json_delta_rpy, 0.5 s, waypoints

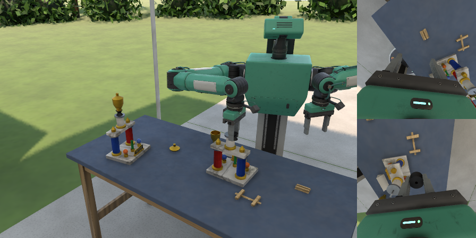R 625 -137 282, 1 0 -100, 95 -30 1, 33. L 462 184 272, 0 0 -100, 53 -85 0, 78. Base. Camera 1739 16 869, -86 -30 -42, -32 95 -3

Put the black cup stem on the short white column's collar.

{"right": {"position": {"x": -104.3, "y": -26.2, "z": 24.5}, "rotation": {"roll": -0.1, "pitch": 0.5, "yaw": -1.7}, "grip": 0.21}, "left": {"position": {"x": -0.1, "y": -0.3, "z": 0.1}}, "base": {"forward": 0.0, "left": -0.2, "turn_left": 0.0}}
